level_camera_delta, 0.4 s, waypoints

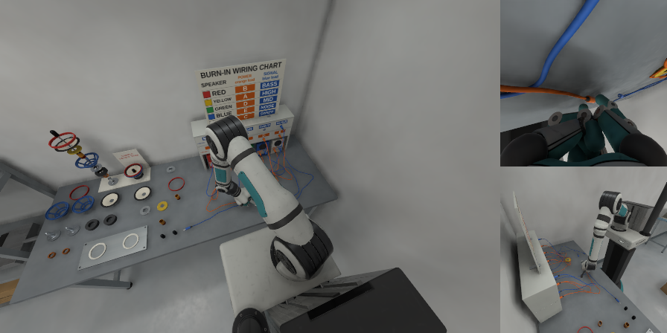R 25 914 424, 62 78 -5, 78 -63 -6, 50, tips 0 40 59, -15 10 70, 17 23 147, -17 23 146, 11 0 74. Base. Camera 918, 0 80 61, 100 0 0

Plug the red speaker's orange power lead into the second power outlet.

R499501499500500500487t500497522i520488454m493492499r506491500l485504445 B500500500
